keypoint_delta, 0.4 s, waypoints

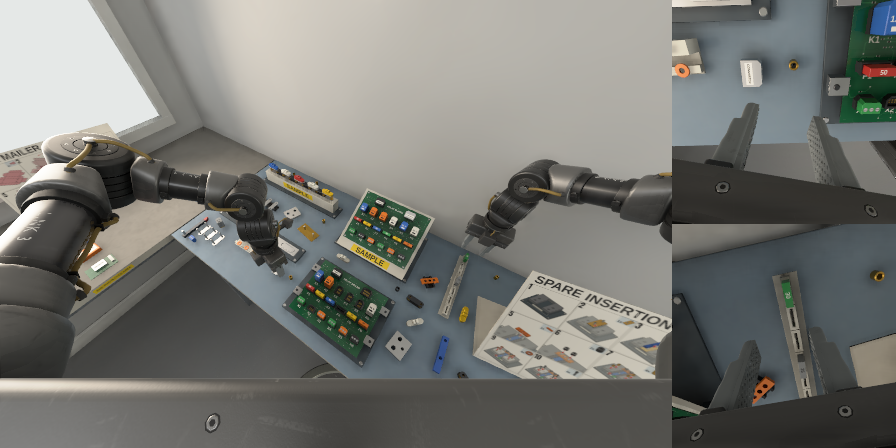R 447 622 387, 0 100 1, 84 0 -54, 45. L -184 622 320, 0 100 0, 65 0 -76, 45. Base. Head 0 52. Camera 738, 0 79 62, 100 0 0

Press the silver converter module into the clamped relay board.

R500500500500500500500500501 L470500525509500512489500490 B501500500
